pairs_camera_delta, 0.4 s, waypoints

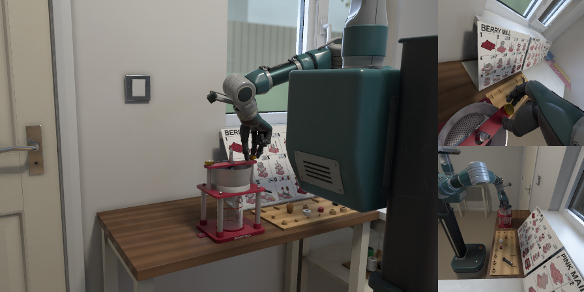R 96 26 1114, -2 98 18, 57 -13 81, 32, tips 15 24 124, 24 71 125, 6 71 125, -10 41 62, -22 40 56. Base. Camera 445, 2 -98 -18

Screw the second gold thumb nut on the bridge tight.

position x=+2 y=+0 z=+0 rotation rx=+0.5 ry=-43.5 rz=-7.8 grip=+1 thumb thumb_x=+0 thumb_y=+0 thumb_z=+1 middle middle_x=+0 middle_y=-1 middle_z=+0 ring ring_x=+0 ring_y=+0 ring_z=+3 little little_x=+0 little_y=+0 little_z=+2 | base forward=+0 left=+1 turn_left=+0.0
